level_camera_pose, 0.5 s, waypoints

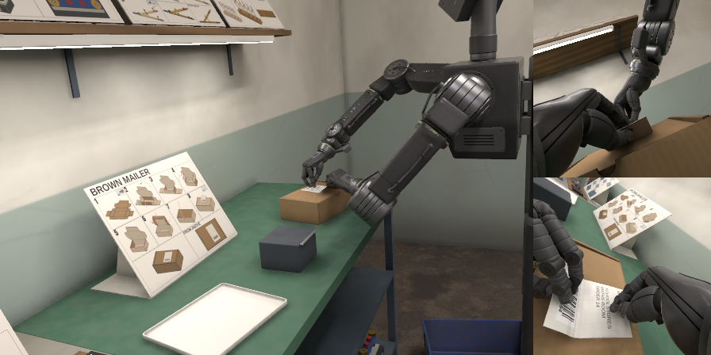R 119 433 1602, -13 98 -16, -90 -19 -38, 0, tips 12 46 100, 19 36 103, 3 45 103, -8 35 49, -18 35 44. L 177 424 1552, -47 49 74, 47 84 -26, 0, tips 12 -33 104, 19 -42 105, 5 -43 106, -8 -36 47, -19 -35 42. Base. Camera 517, -2 24 97, 100 9 0
R530608651487598484410481462000t500500500i500500500m500500500r500500500l500500500 L544606638453549574547584474000t500500500i500500500m500500500r500500500l500500500 B500500500

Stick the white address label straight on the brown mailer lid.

R530610651487598484409482462000t502508495i500496499m501494498r499502497l500501497 L544605638453549574547584474000t500501500i500498500m500498500r500501500
